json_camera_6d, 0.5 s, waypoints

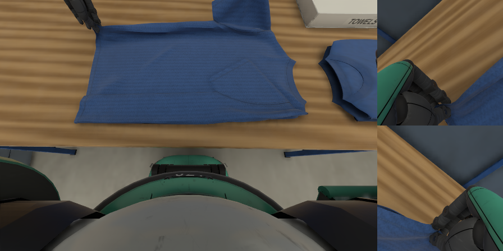R 191 -423 356, -1 29 96, 0 -96 29, 0, tips 15 37 123, 22 49 125, 4 47 126, -12 47 122, -28 49 110. L -306 -332 417, 0 29 96, 0 96 -29, 0, tips 15 -38 124, 21 -51 126, 3 -47 124, -13 -47 122, -28 -49 109. Base. Head 0 58. Camera 352, 0 -29 -96
{"right": {"position": [0.191, -0.423, 0.356], "rotation": [-1.000, 0.000, -0.009, -0.003, -0.958, 0.286], "gripper": 0.000, "thumb": [0.015, 0.037, 0.123], "index": [0.022, 0.049, 0.125], "middle": [0.004, 0.047, 0.126], "ring": [-0.012, 0.047, 0.122], "little": [-0.028, 0.049, 0.110]}, "left": {"position": [-0.306, -0.332, 0.417], "rotation": [1.000, -0.001, 0.001, 0.001, 0.956, -0.295], "gripper": 0.000, "thumb": [0.015, -0.038, 0.124], "index": [0.021, -0.051, 0.126], "middle": [0.003, -0.047, 0.124], "ring": [-0.013, -0.047, 0.122], "little": [-0.028, -0.049, 0.109]}, "base": [0.000, 0.000, 0.000], "head": [-0.001, 1.014]}

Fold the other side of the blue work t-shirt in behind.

{"right": {"position": [0.191, -0.376, 0.294], "rotation": [-1.000, 0.000, -0.009, -0.003, -0.957, 0.291], "gripper": 0.000, "thumb": [0.021, 0.076, 0.101], "index": [0.018, 0.026, 0.113], "middle": [0.005, 0.035, 0.118], "ring": [-0.012, 0.047, 0.122], "little": [-0.028, 0.049, 0.110]}, "left": {"position": [-0.306, -0.316, 0.400], "rotation": [1.000, -0.001, 0.001, 0.002, 0.955, -0.297], "gripper": 0.000, "thumb": [0.021, -0.079, 0.100], "index": [0.018, -0.025, 0.112], "middle": [0.005, -0.038, 0.118], "ring": [-0.013, -0.047, 0.122], "little": [-0.028, -0.050, 0.109]}, "base": [0.000, 0.000, 0.000], "head": [-0.001, 1.013]}
